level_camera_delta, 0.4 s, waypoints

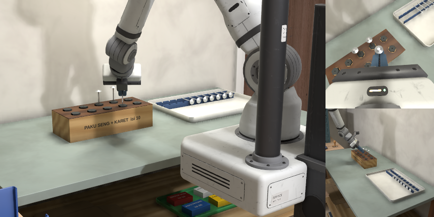R -124 384 1633, -5 70 71, 100 1 6, 2. Base. Camera 506, 0 26 97, 100 0 0

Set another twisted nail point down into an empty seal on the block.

R500512500499500499498 B500500500
